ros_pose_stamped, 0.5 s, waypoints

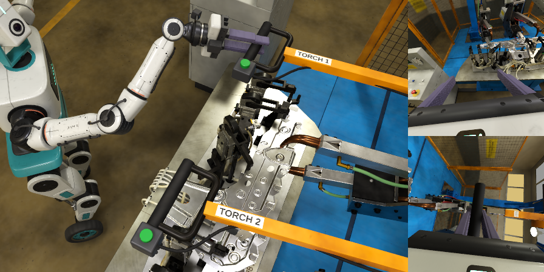R 768 -312 1457, 92 -34 -18, 14 -13 98, 29. L 389 254 1377, 66 -45 -60, -60 -80 -5, 128. Camera 325 -969 2230, 21 47 -86, 94 -33 5
right_pose: {position: {x: 0.7682, y: -0.3121, z: 1.4570}, orientation: {x: 0.645, y: 0.414, z: 0.387, w: 0.512}}
right_gripper: {position: 0.0292}
left_pose: {position: {x: 0.3893, y: 0.2538, z: 1.3775}, orientation: {x: 0.845, y: -0.292, z: 0.431, w: 0.119}}
left_gripper: {position: 0.1280}

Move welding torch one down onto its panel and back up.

right_pose: {position: {x: 0.7642, y: -0.3085, z: 1.4709}, orientation: {x: 0.636, y: 0.417, z: 0.389, w: 0.519}}
right_gripper: {position: 0.0000}
left_pose: {position: {x: 0.3875, y: 0.2543, z: 1.3776}, orientation: {x: 0.845, y: -0.293, z: 0.431, w: 0.119}}
